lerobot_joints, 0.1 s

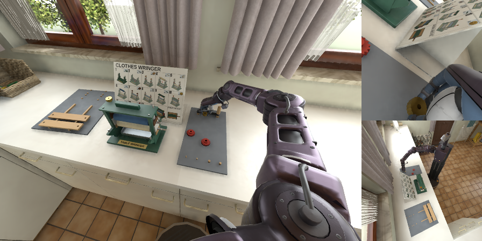R joints 79 63 -100 55 133 -50 -67, 540 -420 51, 0 0 -100, 77 64 0, 11, tips 12 23 104, 13 56 105, 6 37 54, -8 34 49, -18 34 44. Torso joints 773. Base. Head -28 46. Camera 123 -42 561, 61 -32 -72, -47 -88 0
{"j1.pos": 78.9, "j2.pos": 62.9, "j3.pos": -100.0, "j4.pos": 55.2, "j5.pos": 133.1, "j6.pos": -50.1, "j7.pos": -66.9, "grip.pos": 13, "thumb_x.pos": 12.4, "thumb_y.pos": 23.2, "thumb_z.pos": 104.3, "index_x.pos": 13.5, "index_y.pos": 56.3, "index_z.pos": 105.2, "middle_x.pos": 5.6, "middle_y.pos": 36.8, "middle_z.pos": 54.0, "ring_x.pos": -8.4, "ring_y.pos": 34.2, "ring_z.pos": 48.8, "little_x.pos": -18.2, "little_y.pos": 34.0, "little_z.pos": 43.6, "t1.pos": 773.0, "forward.pos": 0.0, "left.pos": 0.0, "turn_left.pos": 0.0, "pan.pos": -27.9, "tilt.pos": 46.0}

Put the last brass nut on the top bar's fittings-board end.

{"j1.pos": 85.9, "j2.pos": 65.1, "j3.pos": -101.0, "j4.pos": 64.3, "j5.pos": 126.4, "j6.pos": -51.7, "j7.pos": -57.8, "grip.pos": 0, "thumb_x.pos": 13.8, "thumb_y.pos": 40.1, "thumb_z.pos": 99.3, "index_x.pos": 15.5, "index_y.pos": 39.7, "index_z.pos": 100.0, "middle_x.pos": 5.6, "middle_y.pos": 37.5, "middle_z.pos": 52.8, "ring_x.pos": -8.4, "ring_y.pos": 35.0, "ring_z.pos": 47.9, "little_x.pos": -18.0, "little_y.pos": 34.8, "little_z.pos": 42.7, "t1.pos": 773.0, "forward.pos": 0.0, "left.pos": -0.1, "turn_left.pos": 0.0, "pan.pos": -27.9, "tilt.pos": 46.0}
